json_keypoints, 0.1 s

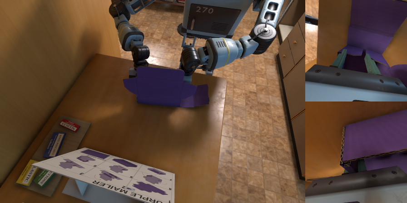R 547 -309 783, 48 6 -88, -14 99 0, 10. L 487 -83 839, -16 -3 -99, 98 12 -16, 55. Base. Camera 1112 -96 1544, -55 -13 -82, -25 97 1
{"right": {"points": [489.4, -316.6, 888.6, 548.6, -323.6, 783.4, 544.6, -294.1, 783.4]}, "left": {"points": [506.2, -79.5, 957.5, 524.3, -78.7, 833.1, 450.6, -87.9, 845.0]}, "base": [0.0, 0.0, 0.000]}

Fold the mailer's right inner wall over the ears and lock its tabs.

{"right": {"points": [491.1, -318.2, 868.2, 549.0, -323.6, 762.4, 545.0, -296.2, 762.4]}, "left": {"points": [506.4, -80.6, 948.7, 525.2, -78.7, 824.3, 451.0, -87.9, 835.9]}}
